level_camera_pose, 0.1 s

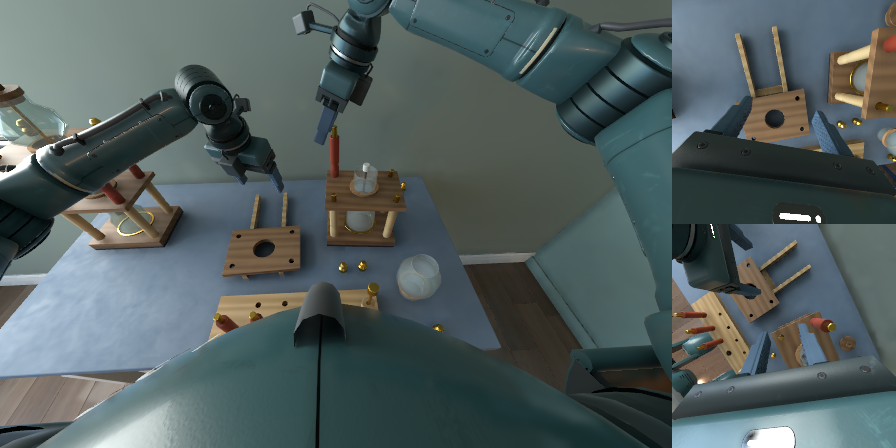R -22 215 415, -34 94 9, 25 -1 97, 40. L -172 330 400, 8 97 25, 96 0 -30, 84. Base. Head -3 50. Camera 533, 0 77 64, 100 0 0
R494554354466594509525499597040 L457582350508597525596500470084 B500500500 E500500

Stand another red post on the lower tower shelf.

R491557341466594507520500598040
